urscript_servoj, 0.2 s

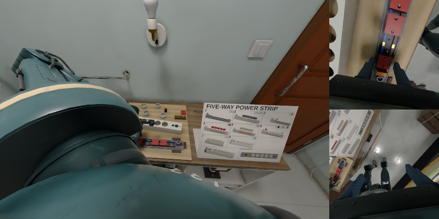R joints 134 49 -104 112 -57 98 -118, 368 -195 437, 0 0 -100, 0 -100 0, 110. L joints 45 98 -96 131 55 -50 -1, 197 392 52, 0 0 -100, -72 -69 0, 52. Torso joints 452. Base. Head 47 45. Camera 85 60 603, 48 52 -70, 73 -68 0
servoj([2.3316, 0.8469, -1.8193, 1.9485, -0.9902, 1.7026, -2.0642]) # right
rq_move(0) # right
servoj([0.7789, 1.7151, -1.6752, 2.2903, 0.9665, -0.8646, -0.0121]) # left
rq_move(135) # left
set_torso([0.452])
set_base([0.000, 0.000, 0.0000])
set_head([0.8244, 0.7784])

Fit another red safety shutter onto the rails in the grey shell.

servoj([2.3304, 0.8447, -1.8197, 1.9460, -0.9906, 1.7024, -2.0650]) # right
servoj([0.8262, 1.7191, -1.5994, 2.2951, 1.0822, -0.9480, 0.0205]) # left
set_base([0.000, 0.000, -0.0002])
